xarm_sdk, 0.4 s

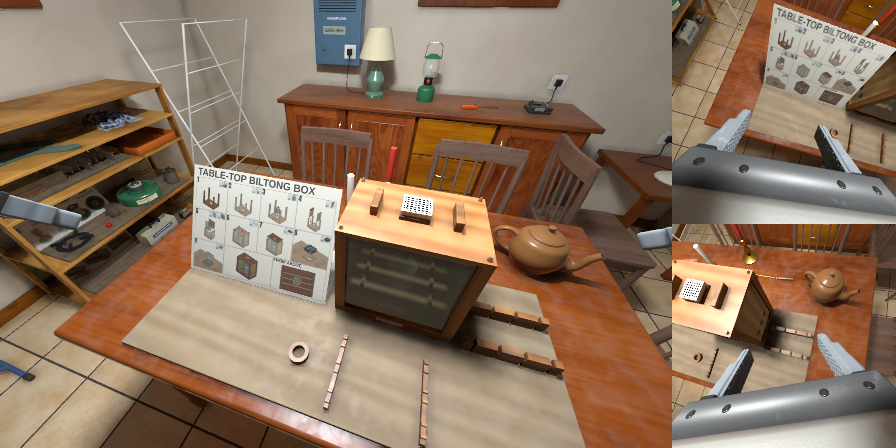R 359 -399 405, 57 9 -82, 17 -99 0, 90. L 361 398 407, 56 -10 -82, -17 -99 0, 90. Base. Camera 124 4 609, 76 3 -65, 5 -100 0
right.set_servo_cartesian([359.1, -399.2, 405.1, 179.8, -34.9, 9.8])
right.set_gripper_position(694)
left.set_servo_cartesian([360.8, 397.7, 406.5, -179.8, -34.9, -10.1])
left.set_gripper_position(696)
base.move(0.0, 0.0, 0.0)

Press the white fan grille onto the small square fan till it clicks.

finish()
